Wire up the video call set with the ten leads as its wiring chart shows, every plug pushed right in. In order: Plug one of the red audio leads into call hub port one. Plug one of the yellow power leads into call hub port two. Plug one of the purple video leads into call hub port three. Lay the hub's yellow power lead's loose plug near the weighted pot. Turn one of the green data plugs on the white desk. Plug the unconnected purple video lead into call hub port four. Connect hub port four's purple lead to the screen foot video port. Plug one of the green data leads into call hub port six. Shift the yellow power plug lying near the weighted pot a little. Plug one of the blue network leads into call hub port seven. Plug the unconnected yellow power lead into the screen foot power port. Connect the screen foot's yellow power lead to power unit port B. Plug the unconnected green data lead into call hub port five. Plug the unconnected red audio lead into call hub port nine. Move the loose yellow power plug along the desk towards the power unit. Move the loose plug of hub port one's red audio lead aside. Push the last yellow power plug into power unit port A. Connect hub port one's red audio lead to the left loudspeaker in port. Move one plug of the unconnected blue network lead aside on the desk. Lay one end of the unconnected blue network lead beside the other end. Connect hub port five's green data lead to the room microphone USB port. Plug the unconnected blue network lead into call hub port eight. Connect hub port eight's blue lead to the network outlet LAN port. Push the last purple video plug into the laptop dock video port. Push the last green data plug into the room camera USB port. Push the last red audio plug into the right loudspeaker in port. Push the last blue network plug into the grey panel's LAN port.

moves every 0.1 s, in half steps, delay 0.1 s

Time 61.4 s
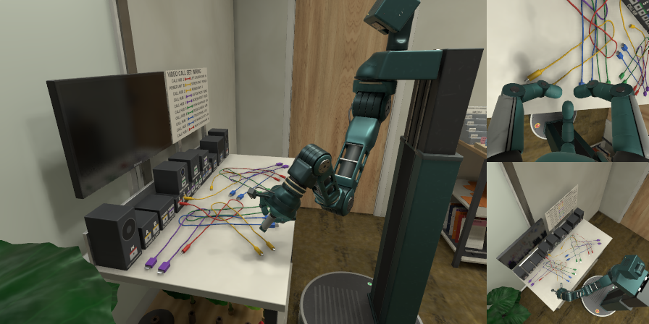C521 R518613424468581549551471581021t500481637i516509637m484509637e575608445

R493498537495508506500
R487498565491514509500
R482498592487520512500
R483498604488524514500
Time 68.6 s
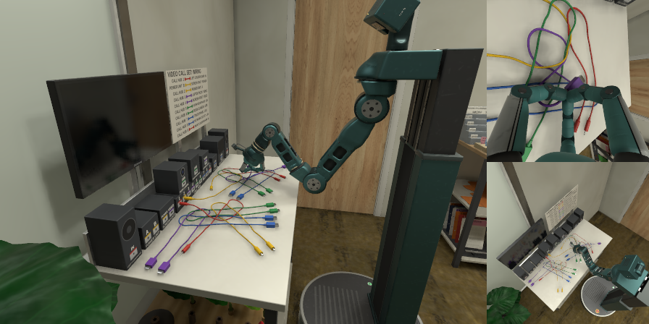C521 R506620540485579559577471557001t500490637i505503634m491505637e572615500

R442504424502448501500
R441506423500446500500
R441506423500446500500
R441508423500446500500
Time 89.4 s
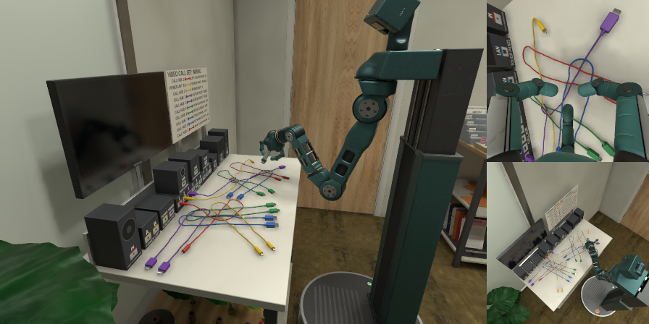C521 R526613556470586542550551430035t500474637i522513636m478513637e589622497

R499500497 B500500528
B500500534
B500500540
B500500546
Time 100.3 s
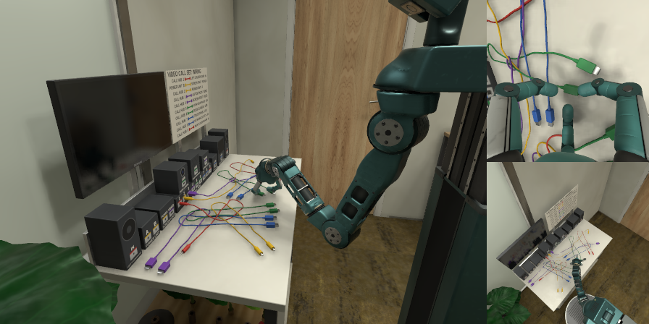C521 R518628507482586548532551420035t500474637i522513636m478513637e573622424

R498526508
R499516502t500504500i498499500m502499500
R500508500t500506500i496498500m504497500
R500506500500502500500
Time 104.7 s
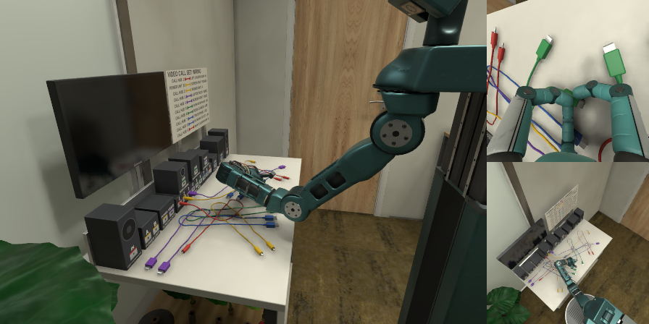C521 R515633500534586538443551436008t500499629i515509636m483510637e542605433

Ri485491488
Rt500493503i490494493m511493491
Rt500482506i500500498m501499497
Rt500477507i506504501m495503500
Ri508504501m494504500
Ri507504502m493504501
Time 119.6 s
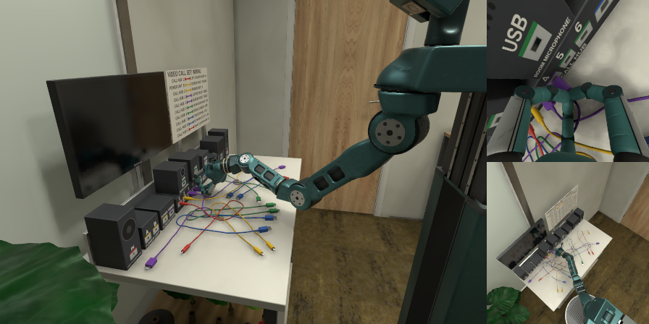C521 R455628506441578520578562491000t500495634i509505638m491505638e549603446

R480498503
R476500503
R479500503
R479498503
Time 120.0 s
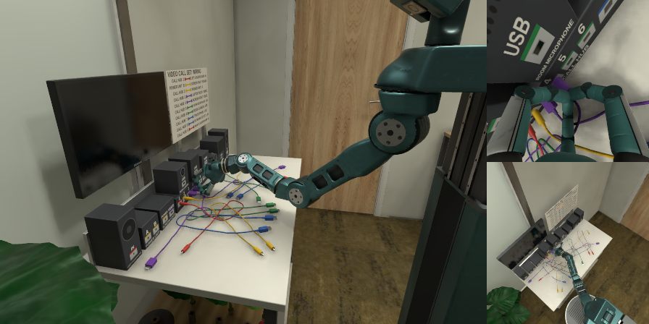C521 R454628506441578520578562491000t500495634i509505638m491505637e548602447

hold
hold
R487498503
R495498502t500506495i485491486m515491486
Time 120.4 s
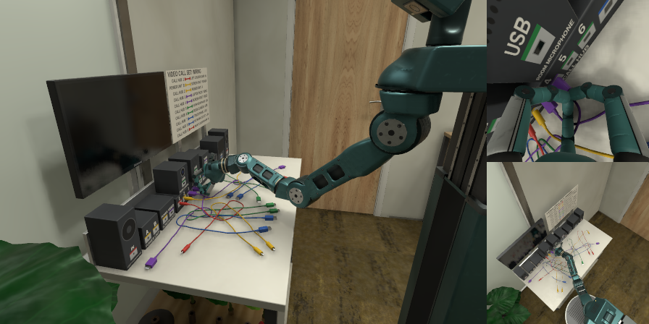C521 R454628506441578520578562491000t500495634i509505638m491505637e548601447

R496498500t500495499i497498494m503498494
Rt500487503i506504499m494504499
Rt500486504i508505500m492505500
Rt500489504i508505501m491505501
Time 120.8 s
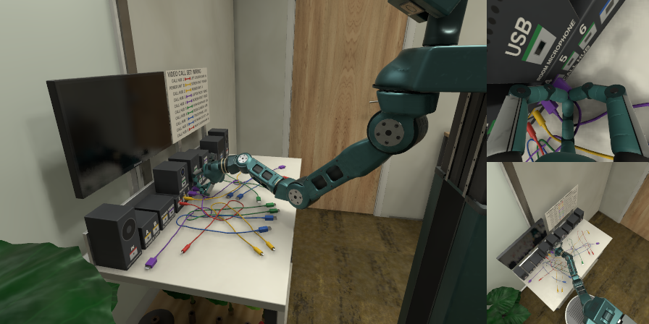C521 R453628506440578520578562491009t500487635i511507636m489506635e548602447

Rt500496501i504502501m493504501
Rt500498500
Ri499500500
R503494499
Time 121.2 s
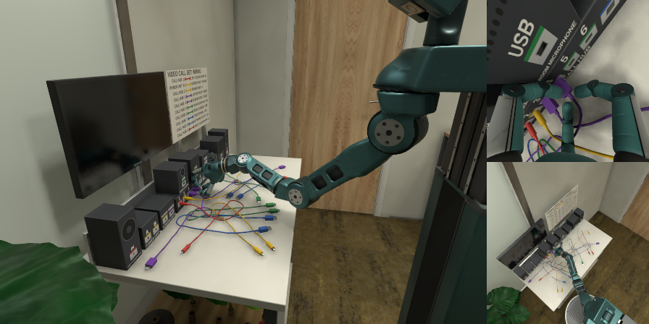C521 R453628506440578520578562491022t500482636i517510637m483510636e548602447

R508488497t500498501
R523476494
R541464490t500501500m499501501
R557454484t500501500m501499501
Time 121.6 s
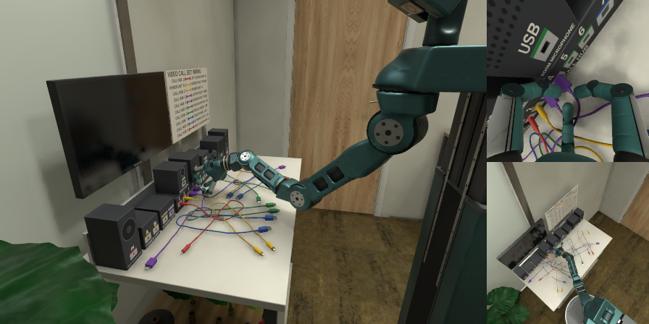C521 R457624505440578520578562491024t500480637i516509637m481511636e550603446

R567452478m502499500
R567456465m503498500
R561466455
R542478457
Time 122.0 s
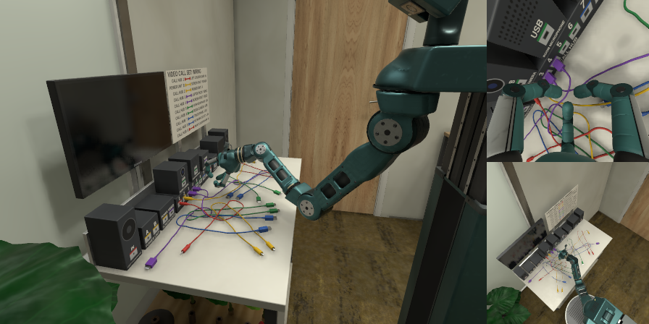C521 R471614499440577521578563491022t500481637i516509637m483510637e557610442

R524488467
R509496482
hold
hold
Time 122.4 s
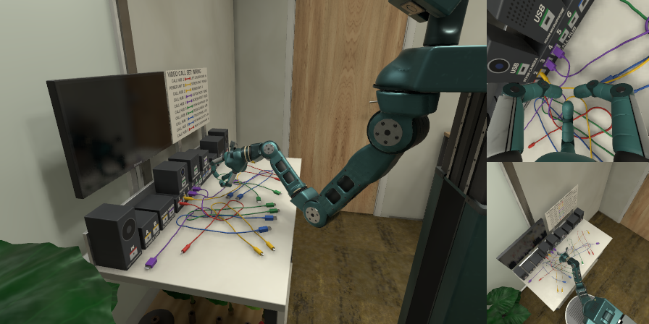C521 R476611493440578521578562491021t500481637i516509637m484509637e561613438

B500500501
B500500510
B500500526
R499500497 B500500544
B500500556
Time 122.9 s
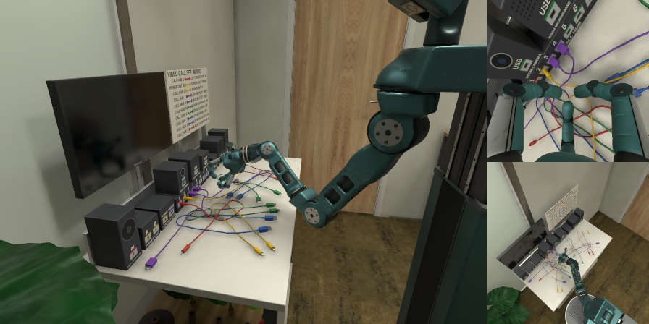C521 R473611489440578518578562493021t500481637i516509637m484509637e559613437

R497500496 B500500562
R499500497500498500500 B500500561
B500500555
B500500542
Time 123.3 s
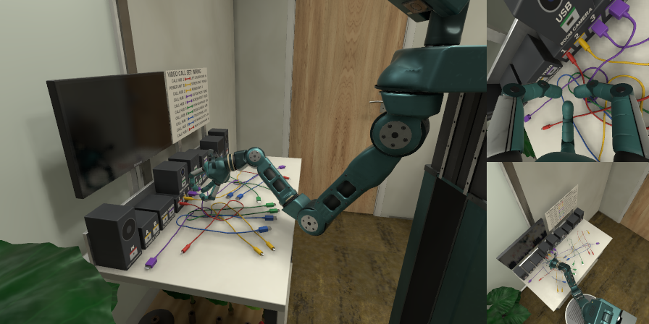C521 R459611462437578507578562508021t500481637i516509637m484509637e554613427

R501500503 B500500525
hold
R500500504500502500500
hold
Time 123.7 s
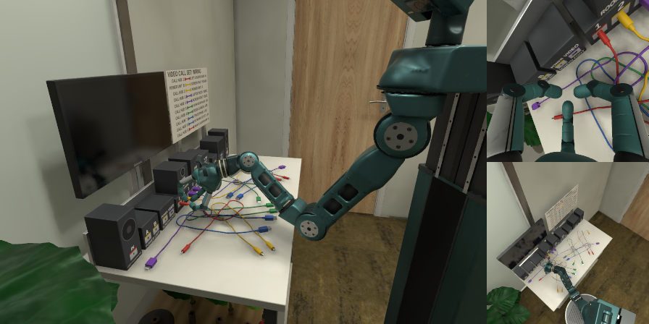C521 R454611449437578501577562515021t500481637i516509637m484509637e552613422

R500498500
hold
hold
R508500488504496502500
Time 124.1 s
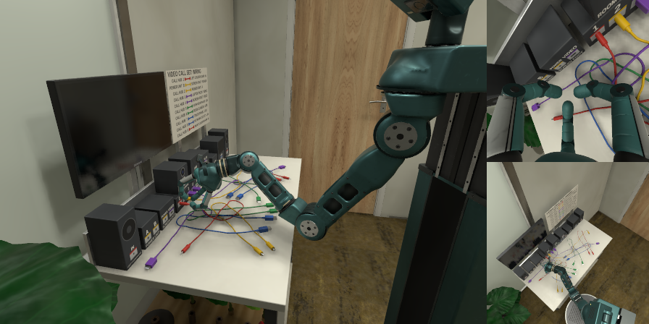C521 R454611450437578502577562514021t500481637i516509637m484509637e552613422

R515500474507490504500
R525500450511478505500
R532502429514468507500
R521510419517460506500
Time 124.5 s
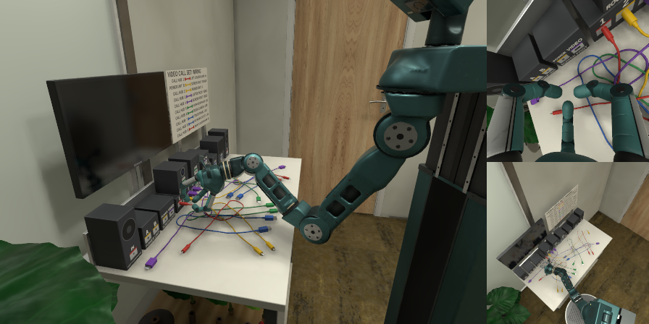C521 R458611444435576500574563524021t500481637i516509637m484509637e555616420

R504516417513454505500
R479524422509452500500
R458530429505452496500
R441534439497454489500
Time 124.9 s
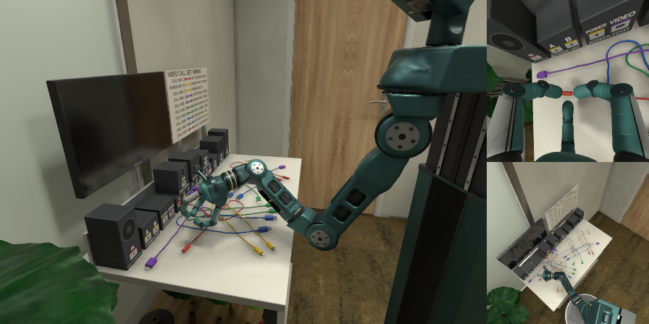C521 R458614426434574487559561552021t500481637i516509637m484509637e556617416

R433536450490460484500
R433530464486468479500
R439526474485476477500
R451520482487482478500
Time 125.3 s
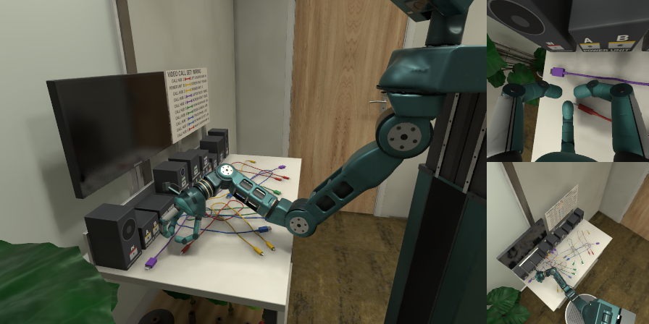C521 R445622414450579465548559565021t500481637i516509637m484509637e540606421

R463514488489488483500
R481508493494492490500
R493504496
hold
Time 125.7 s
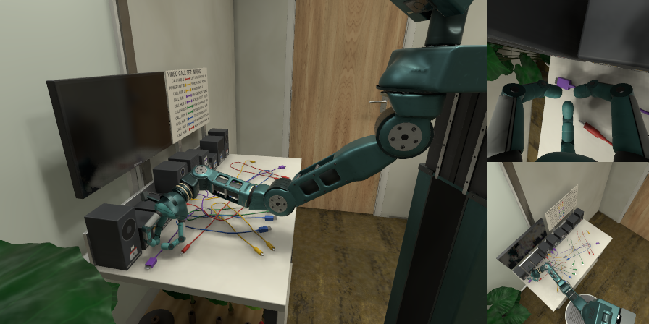C521 R437626410465581453548558566021t500481637i516509637m484509637e527593424

hold
R496508494500500500500
R491518487500498500500
R489526483500496500500
